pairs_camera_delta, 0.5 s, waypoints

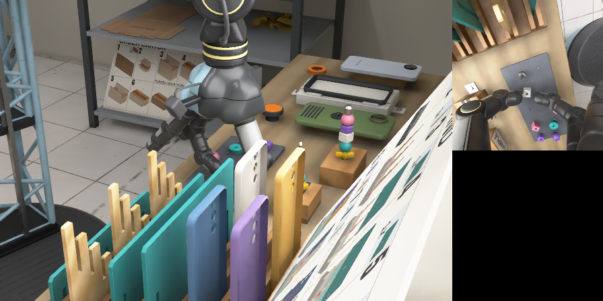R -3 36 1016, -1 88 47, -68 -35 65, 17, tips 0 -22 158, 30 125 157, 0 19 160, -30 125 157. Camera 531, 0 -89 -47

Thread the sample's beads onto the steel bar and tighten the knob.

position x=+0 y=+5 z=+3 rotation rx=+0.0 ry=-0.4 rz=-0.2 grip=-1 thumb thumb_x=+0 thumb_y=+0 thumb_z=+0 index index_x=+0 index_y=+1 index_z=+0 middle middle_x=+0 middle_y=+0 middle_z=+0 ring ring_x=+0 ring_y=+1 ring_z=+0
